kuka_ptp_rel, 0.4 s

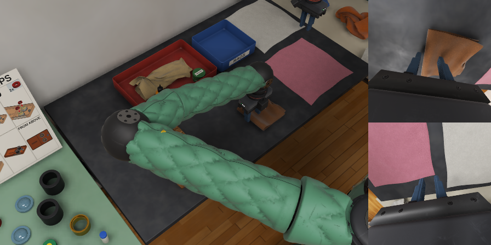R joints 96 65 -104 101 92 -82 -54, 755 -460 86, -4 0 -100, 100 0 -4, 24. L joints 93 30 -109 121 83 -70 92, 591 -11 27, 0 -7 -100, 0 -100 7, 42. Torso joints 676. Base. Camera 106 683 1091, 46 -37 -81, -62 -78 0

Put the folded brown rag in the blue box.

L: PTP_REL {A1 -0.79, A2 -0.33, A3 -0.35, A4 -0.41, A5 -0.92, A6 0.34, A7 0.18}
